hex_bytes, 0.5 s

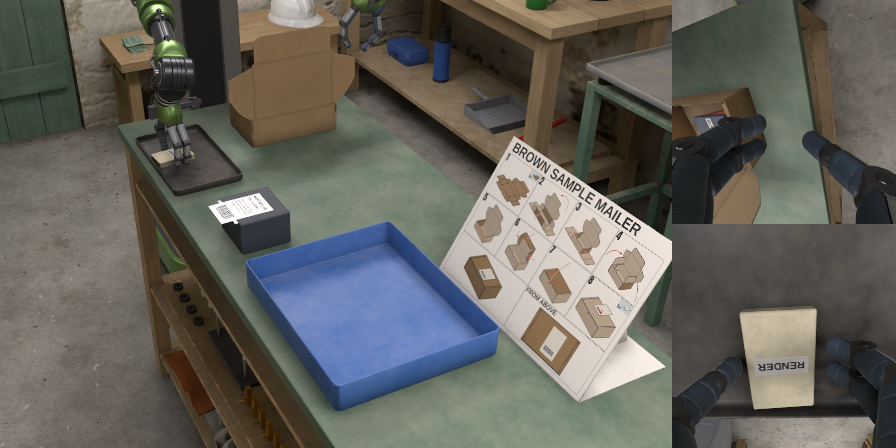R -395 1006 1883, 2 100 -4, 58 -4 -81, 70, tips 0 -44 145, 12 43 147, -12 43 147. L 54 864 2238, -27 94 -22, 94 30 14, 30, tips 0 24 146, 12 -23 146, -12 -23 147. Base. Camera 1878, 0 54 84, 100 0 0

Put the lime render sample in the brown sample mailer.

7FE7FC7FC80080080089780086D7FD80079880080079B800800800800800800800C32800800800800800800800800800800800800
